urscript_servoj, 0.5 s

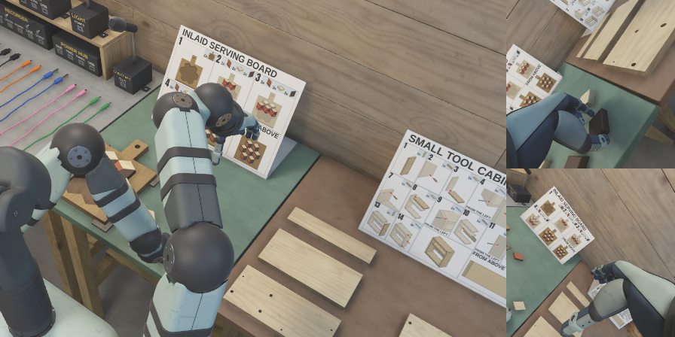R joints 161 4 52 74 66 -42 -23, 504 -63 415, 0 0 -100, 100 0 0, 81, tips 13 -10 103, 18 89 104, 3 90 105, -11 90 102. L joints 131 -13 44 118 40 19 24, 437 -21 22, 0 -1 -100, -99 15 0, 24, tips 13 -14 104, 13 -65 105, 6 -36 63, -9 -34 55. Torso joints 688. Base. Camera -133 -423 1145, 61 29 -73, 53 -84 10
servoj([2.8085, 0.0715, 0.9114, 1.2866, 1.1542, -0.7304, -0.4011]) # right
rq_move(0) # right
set_thumb([0.013, -0.010, 0.103]) # right
set_index([0.018, 0.089, 0.104]) # right
set_middle([0.003, 0.090, 0.105]) # right
set_ring([-0.011, 0.090, 0.102]) # right
servoj([2.2920, -0.2220, 0.7684, 2.0563, 0.6974, 0.3261, 0.4206]) # left
rq_move(181) # left
set_thumb([0.013, -0.014, 0.104]) # left
set_index([0.013, -0.065, 0.105]) # left
set_middle([0.006, -0.036, 0.063]) # left
set_ring([-0.009, -0.034, 0.055]) # left
set_torso([0.688])
set_base([0.000, 0.000, 0.0000])

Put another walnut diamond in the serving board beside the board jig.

servoj([2.2919, -0.2230, 0.7686, 2.0559, 0.6976, 0.3264, 0.4211]) # left
rq_move(204) # left
set_thumb([0.013, -0.019, 0.104]) # left
set_index([0.013, -0.061, 0.105]) # left
set_ring([-0.009, -0.034, 0.054]) # left
set_base([0.000, 0.000, 0.0002])
